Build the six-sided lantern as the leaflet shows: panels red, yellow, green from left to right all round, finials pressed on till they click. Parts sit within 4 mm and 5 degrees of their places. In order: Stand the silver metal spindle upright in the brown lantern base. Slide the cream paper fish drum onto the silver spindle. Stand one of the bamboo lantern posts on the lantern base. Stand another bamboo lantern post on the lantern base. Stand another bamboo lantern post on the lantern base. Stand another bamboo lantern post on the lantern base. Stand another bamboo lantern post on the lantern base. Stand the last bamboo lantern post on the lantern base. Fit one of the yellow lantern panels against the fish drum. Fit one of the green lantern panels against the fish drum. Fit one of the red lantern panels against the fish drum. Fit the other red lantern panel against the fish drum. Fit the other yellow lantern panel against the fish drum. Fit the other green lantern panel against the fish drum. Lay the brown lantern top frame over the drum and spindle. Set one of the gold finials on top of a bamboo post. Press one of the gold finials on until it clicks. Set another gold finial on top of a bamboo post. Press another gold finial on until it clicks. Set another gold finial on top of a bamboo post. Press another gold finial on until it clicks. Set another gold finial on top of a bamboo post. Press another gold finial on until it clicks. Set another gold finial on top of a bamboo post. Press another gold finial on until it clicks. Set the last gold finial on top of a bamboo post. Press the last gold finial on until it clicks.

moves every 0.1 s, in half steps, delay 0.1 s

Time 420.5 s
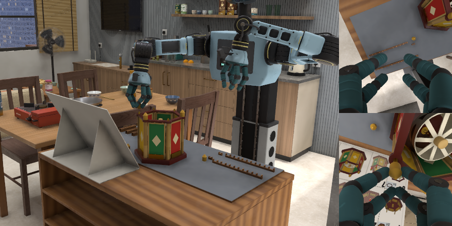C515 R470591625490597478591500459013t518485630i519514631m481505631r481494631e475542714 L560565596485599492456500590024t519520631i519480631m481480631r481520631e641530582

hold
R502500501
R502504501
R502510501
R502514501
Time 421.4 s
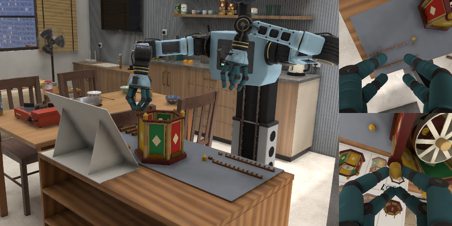C515 R470595625491597478591500459013t518485630i519514631m481505631r481494631e475544713 L560565596485599492456500590024t519520631i519480631m481480631r481520631e641530582

hold
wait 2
R502500501t500505498i500490496m500490495r500510495
R502502501t500502500i500497499m500497499r500503499
Rt500499500i500501500m500501500r500499500
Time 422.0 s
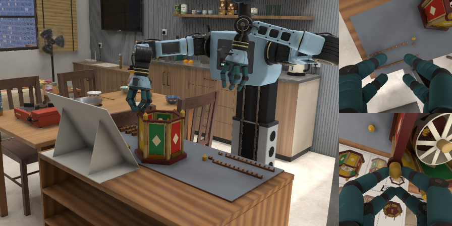C515 R470596625490597478591500459013t518485630i519514631m481506631r481494631e475544714 L560565596485599492456500590024t519520631i519480631m481480631r481520631e641530582

R501500503t500497500i500503500m500503500r500497500
R501488503t500495500i500505500m500505500r500495500e500490496
R501476503503500499500t500491500i500508500m500514500r500487500e501484494
R500474500509500496500t500495500i500504500
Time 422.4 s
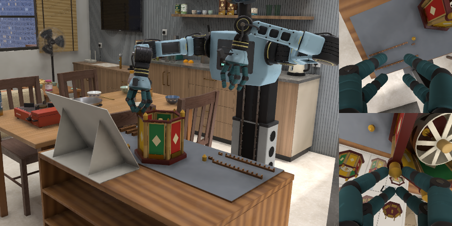C515 R470596625490597478591500459019t518482631i519517631m481508631r481491631e475544714 L560565596485599492456500590024t519520631i519480631m481480631r481520631e641530582

R500480500517500493500t500499500
R499484497523500489500t500502500
R499484497529500488500
R500486500526500489500r500499500
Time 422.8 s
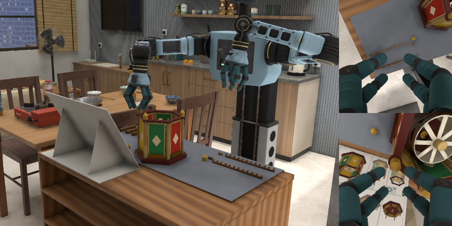C515 R470592625494599486591500459027t518478631i519522631m481521631r481480631e477541709 L560565596485598492456500590024t519520631i519480631m481480631r481520631e640530582

R502488501520500492500
hold
R501496503505500498500
hold
